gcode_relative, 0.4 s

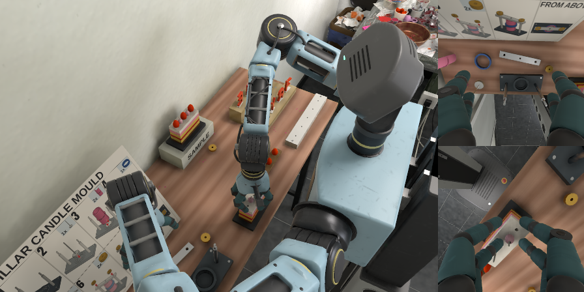R 263 45 103, -4 6 -100, 81 59 0, 23, tips 19 -20 131, 19 20 131, -19 19 131, -19 -20 131. L 401 300 204, 0 0 -100, -6 -100 0, 112, tips 19 66 131, 19 -66 131, -19 -66 131, -19 66 131. Base. Camera 86 518 974, 31 -55 -78, -89 -46 -3

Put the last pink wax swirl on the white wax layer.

T1 G91 G1 X13.7 Y-29.7 Z33.9 A0.0 B0.0 C-5.6 S22.4
